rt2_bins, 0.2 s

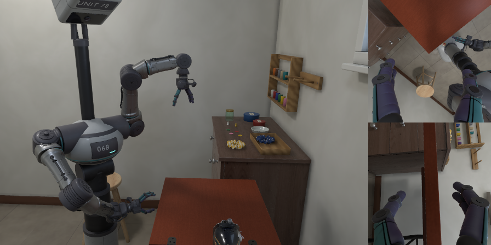R 209 149 752, 20 98 -5, 0 5 100, 62, tips 0 -38 96, 8 35 97, -8 35 97. L 215 319 1163, 0 0 -100, 0 -100 0, 83, tips 0 50 96, 8 -49 97, -8 -49 97. Camera 1075 -451 1410, -71 64 -28, 67 74 0

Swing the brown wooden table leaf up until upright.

0 129 152 126 135 128 127 86 128 130 128 128 126 128 128 126 128 128 128 128 128 128 128 0 128 128 128 128 128 128 128 128 128
